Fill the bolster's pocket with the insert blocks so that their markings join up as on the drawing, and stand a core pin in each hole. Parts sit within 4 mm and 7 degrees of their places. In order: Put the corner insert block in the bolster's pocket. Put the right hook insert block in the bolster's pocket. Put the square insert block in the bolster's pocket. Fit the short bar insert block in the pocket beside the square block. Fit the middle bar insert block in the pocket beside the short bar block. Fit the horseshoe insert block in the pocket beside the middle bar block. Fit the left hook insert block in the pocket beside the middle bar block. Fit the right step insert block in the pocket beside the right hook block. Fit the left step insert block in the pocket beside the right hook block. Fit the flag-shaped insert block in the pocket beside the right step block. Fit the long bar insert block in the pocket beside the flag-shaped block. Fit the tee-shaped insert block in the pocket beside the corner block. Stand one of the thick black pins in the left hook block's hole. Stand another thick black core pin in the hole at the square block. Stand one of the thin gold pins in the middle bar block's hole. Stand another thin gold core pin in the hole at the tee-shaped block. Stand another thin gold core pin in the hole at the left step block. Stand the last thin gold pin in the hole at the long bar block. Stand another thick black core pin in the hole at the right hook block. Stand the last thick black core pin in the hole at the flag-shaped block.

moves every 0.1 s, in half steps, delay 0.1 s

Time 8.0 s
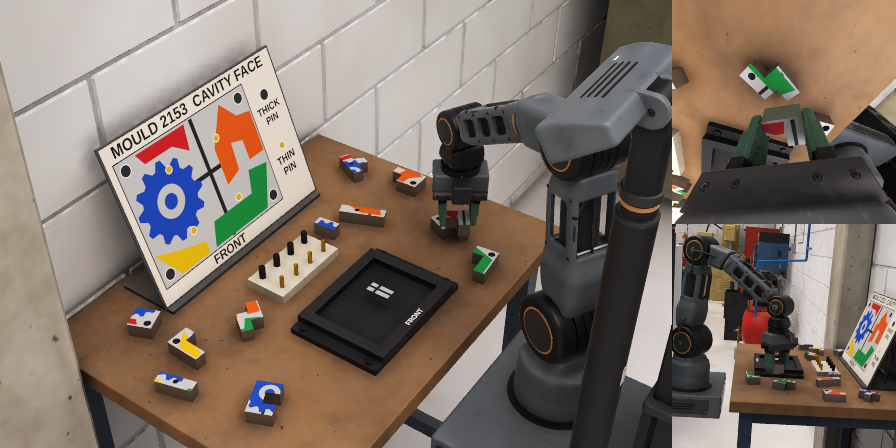C538 R544774602501600500600499507043e581685536

R395498425500442502500
R397498427498444500500
R395498425498442500500
R395500425498442502500
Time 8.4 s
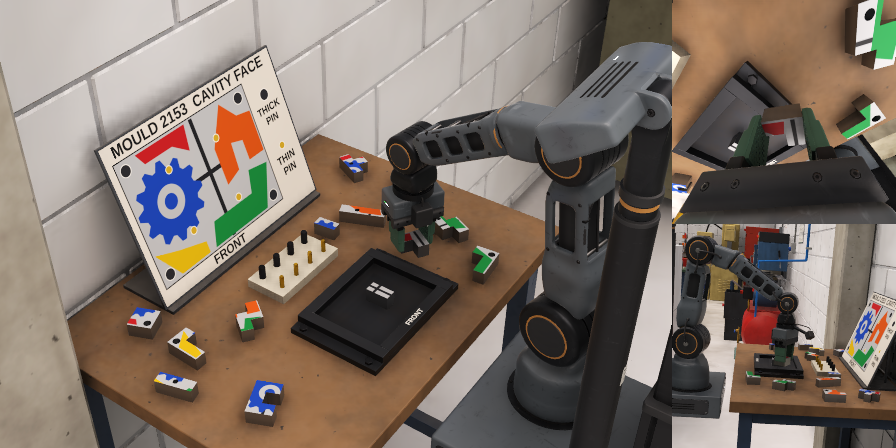C538 R522774586501600501588499547043e579685535

R399498427500444502500
R414500438500448500500
R431498451500454500500
R456498469498468502500
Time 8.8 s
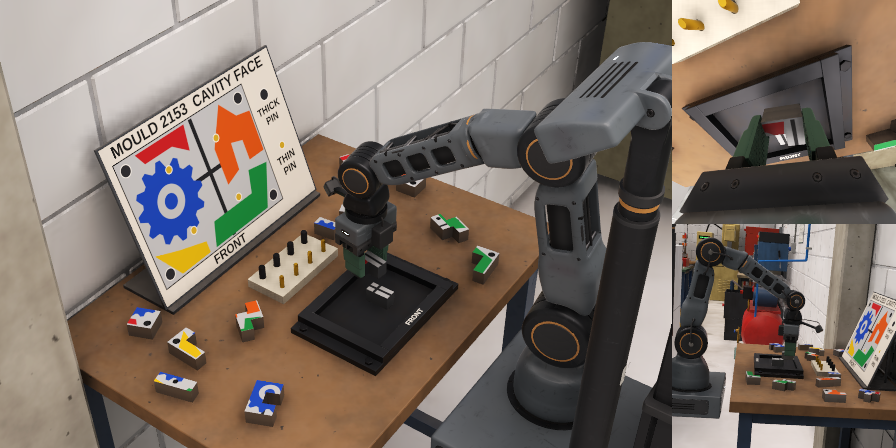C538 R504774573500600501565499576043e572686537

R477498484498482502500
R492500495
hold
hold
